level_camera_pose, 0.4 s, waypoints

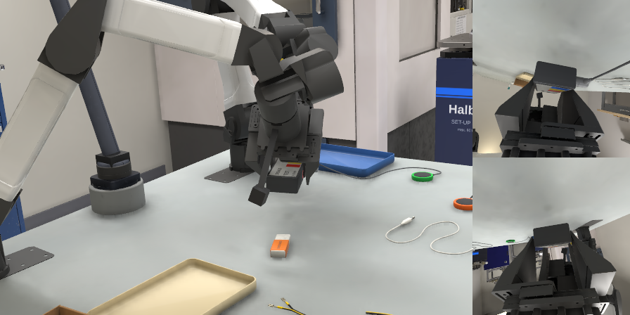R 61 317 980, 14 70 70, -97 -4 23, 66. L 69 320 1036, -20 73 -66, 97 7 -22, 52. Camera 392, -2 27 96, 100 7 0
R515579495514570570403496523066 L517580509480573434597507478052

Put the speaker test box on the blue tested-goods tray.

R516575493515569571402498522065 L520578512486572432599504484042
